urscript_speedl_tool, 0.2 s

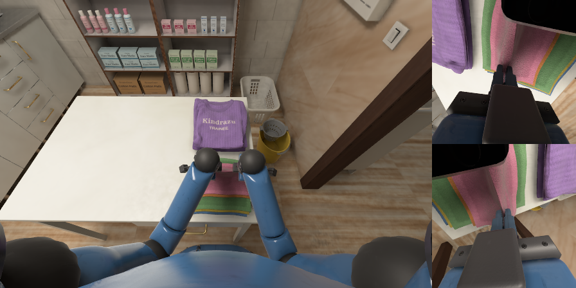R 108 679 337, 1 94 33, 4 -33 94, 7. L -24 678 343, 1 94 33, -4 33 -94, 9. Base. Head 0 55. Camera 1582, 0 82 57, 100 0 0

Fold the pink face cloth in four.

speedl(in_tool([0.002, -0.012, 0.041, 0.25, -0.01, 0.00]), a=5) # right
rq_move(242) # right
speedl(in_tool([-0.001, 0.013, 0.041, -0.25, 0.01, 0.00]), a=5) # left
rq_move(241) # left
set_base([0.000, 0.000, 0.00])
set_head([0.00, 0.00])
